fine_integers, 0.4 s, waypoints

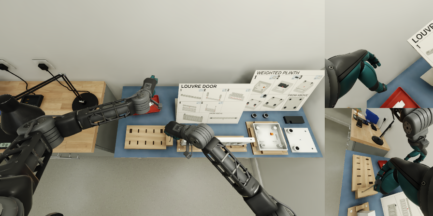R 376 11 1016, -2 0 -100, 34 94 0, 14, tips 15 31 124, 21 60 125, 3 60 125, -10 40 66. L 598 173 1043, 33 4 -94, -94 -9 -33, 63, tips 15 -8 124, 23 -86 125, 6 -88 125, -10 -40 66. Base. Head 16 67. Camera 216 16 1733, 38 10 -92, 27 -96 0
37570,1129,101640,-5352,-30703,11,1355,1528,3144,12389,2115,6041,12498,269,5957,12500,-1001,4019,6599,59757,17282,104310,-21251,19264,-3285,6330,1470,-834,12443,2327,-8553,12532,593,-8775,12511,-998,-4031,6576,0,0,0,2717,11700

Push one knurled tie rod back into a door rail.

37615,412,109355,-4639,-31015,29,43,1668,4571,11923,2047,5051,12146,312,5597,12361,-1000,4019,6678,59760,17284,104314,-21252,19261,-3280,3903,1467,-1906,12440,2330,-7276,12524,592,-7537,12517,-997,-4030,6585,-3,8,0,2722,11699
